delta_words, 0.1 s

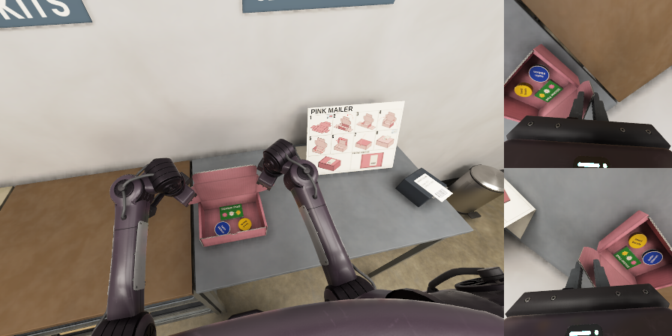R 56 592 434, -7 94 32, -50 25 -83, 20. L -225 593 369, -8 95 32, -81 -24 53, 15. Base. Head -12 50. Camera 772, 0 77 63, 100 0 0

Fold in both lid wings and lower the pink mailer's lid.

R left 5 down 1 near 5 tipnear 1 cw 8 tipleft 3 close 9 L right 6 near 2 tipaway 1 ccw 8 tipright 3 close 4 B500500500
